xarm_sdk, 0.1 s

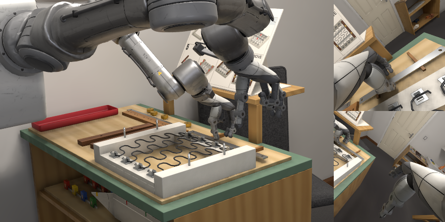R 505 -396 235, 0 0 -100, 100 -1 0, 104, tips 9 -10 133, 26 112 135, 7 113 135, -11 43 72. L 725 -21 55, 0 0 -100, -100 -1 0, 30, tips 15 -28 135, 26 -74 135, 7 -74 135, -11 -43 71. Base. Camera -353 -1279 592, 55 79 -26, 81 -58 -5
right.set_servo_cartesian([504.8, -395.9, 235.3, 180.0, 0.0, 89.6])
right.set_gripper_position(850)
right.move_thumb(8.7, -10.1, 133.0)
right.move_index(25.9, 112.2, 134.9)
right.move_middle(6.5, 112.7, 135.3)
right.move_ring(-11.0, 43.1, 71.6)
left.set_servo_cartesian([724.9, -20.5, 55.4, -180.0, -0.1, -89.6])
left.set_gripper_position(244)
left.move_thumb(14.8, -27.8, 134.6)
left.move_index(25.5, -73.9, 135.1)
left.move_middle(7.0, -73.6, 134.8)
left.move_ring(-10.7, -43.5, 71.5)
base.move(0.0, 0.0, 0.0)

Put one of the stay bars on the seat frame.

right.set_servo_cartesian([505.0, -395.9, 235.1, 180.0, 0.0, 89.6])
right.move_thumb(8.8, -9.9, 133.1)
right.move_ring(-10.8, 43.1, 72.3)
left.set_servo_cartesian([725.1, -21.2, 43.4, -180.0, -0.1, -89.6])
left.set_gripper_position(246)
left.move_thumb(15.2, -27.7, 134.6)
left.move_index(25.5, -74.1, 135.2)
left.move_middle(6.9, -72.8, 135.4)
left.move_ring(-10.7, -43.5, 72.1)
base.move(0.2, 0.0, 0.0)
